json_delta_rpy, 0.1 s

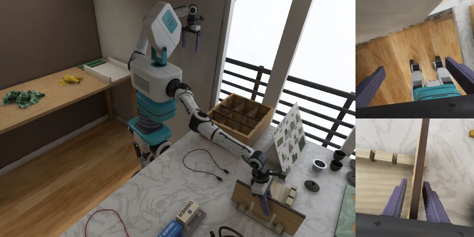R -35 -919 91, 9 -40 -91, -98 -21 0, 34. L 429 96 434, 0 0 -100, 0 -100 0, 128. Base. Camera -735 -1066 982, 55 60 -59, 75 -66 4

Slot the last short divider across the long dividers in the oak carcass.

{"right": {"position": {"x": 0.3, "y": -0.3, "z": -1.3}, "grip": 0.00}}
